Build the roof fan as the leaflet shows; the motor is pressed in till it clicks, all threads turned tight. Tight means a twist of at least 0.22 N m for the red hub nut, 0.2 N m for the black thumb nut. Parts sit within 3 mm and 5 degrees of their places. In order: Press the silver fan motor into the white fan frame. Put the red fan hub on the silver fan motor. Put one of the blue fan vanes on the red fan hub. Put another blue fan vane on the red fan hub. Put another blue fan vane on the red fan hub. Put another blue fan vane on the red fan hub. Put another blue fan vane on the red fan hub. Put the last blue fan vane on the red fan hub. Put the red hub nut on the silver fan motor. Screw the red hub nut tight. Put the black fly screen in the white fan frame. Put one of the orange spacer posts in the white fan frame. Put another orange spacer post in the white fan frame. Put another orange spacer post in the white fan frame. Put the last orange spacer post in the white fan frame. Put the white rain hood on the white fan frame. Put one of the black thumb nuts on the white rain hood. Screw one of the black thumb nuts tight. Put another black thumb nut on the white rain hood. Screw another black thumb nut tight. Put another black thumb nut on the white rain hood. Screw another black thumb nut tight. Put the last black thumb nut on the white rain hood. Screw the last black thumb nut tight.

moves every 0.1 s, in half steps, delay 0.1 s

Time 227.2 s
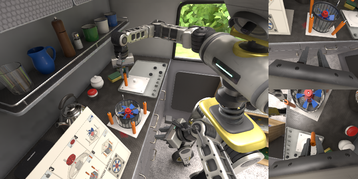C541 R474612405500600500402500483016e523568459 L513639334442571541558500582030e549600239

R478488426
R481496443
R490502471
R497506492
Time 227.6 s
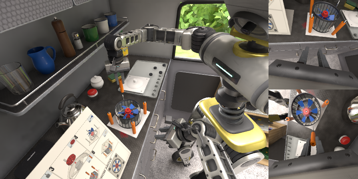C541 R469610390500600501402500482016e511569448 L513639334442571541558500581030e549600239

R502506500498500500500
hold
hold
hold
R500508500
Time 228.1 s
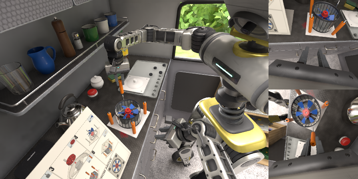C541 R470611390500600500402500482016e511570448 L513639334442571541558500581030e549600239

R502516498
R502516498
R500510500
R500508502
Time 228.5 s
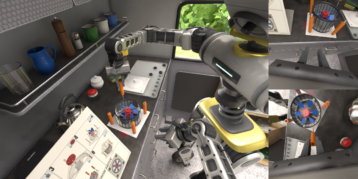C541 R470613390500600500402500482016e511570448 L513639334442571541558500581030e549600239

R500508500
R500508500
R500508500e500496500
hold
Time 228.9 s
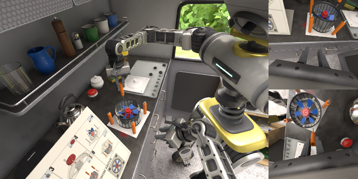C541 R470615390500600500402500482016e511571448 L513639334442571541558500581030e549600239

hold
R500500500
hold
R500502500
R500516500
R500532500
